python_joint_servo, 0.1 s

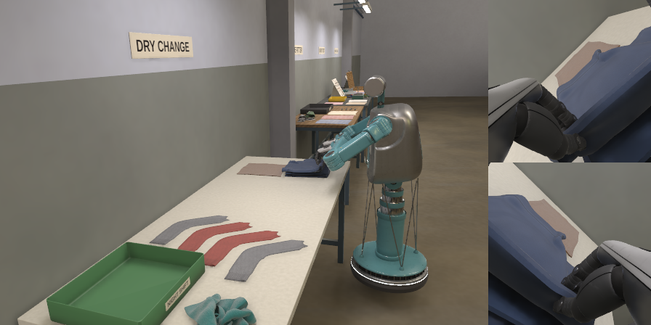R joints 64 35 -79 140 10 -105 84, 431 -98 886, 23 1 -97, 97 1 23, 3, tips 14 32 125, 22 49 125, 1 50 126. L joints 65 32 -80 139 10 -108 85, 429 87 885, 23 0 -97, -97 0 -23, 4, tips 14 -33 125, 21 -50 126, 3 -52 125. Torso joints 247. Base. Camera 28 2384 1539, 36 -90 -26, -93 -36 -5
right.servo_j([1.124, 0.605, -1.386, 2.437, 0.180, -1.837, 1.464])
right.gripper.move(0.003)
right.move_thumb(0.014, 0.032, 0.125)
right.move_index(0.022, 0.049, 0.125)
right.move_middle(0.001, 0.050, 0.126)
left.servo_j([1.128, 0.550, -1.400, 2.418, 0.171, -1.881, 1.475])
left.gripper.move(0.004)
left.move_thumb(0.014, -0.033, 0.125)
left.move_index(0.021, -0.050, 0.126)
left.move_middle(0.003, -0.052, 0.125)
torso.move(0.247)
base.move(0.000, 0.000, 0.000)

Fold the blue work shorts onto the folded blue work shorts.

right.servo_j([1.087, 0.609, -1.448, 2.459, 0.074, -1.844, 1.487])
right.gripper.move(0.000)
right.move_thumb(0.018, 0.065, 0.111)
right.move_index(0.018, 0.028, 0.115)
right.move_middle(0.005, 0.040, 0.120)
left.servo_j([1.087, 0.550, -1.455, 2.441, 0.067, -1.894, 1.493])
left.gripper.move(0.000)
left.move_thumb(0.018, -0.066, 0.111)
left.move_index(0.019, -0.029, 0.115)
left.move_middle(0.005, -0.042, 0.120)
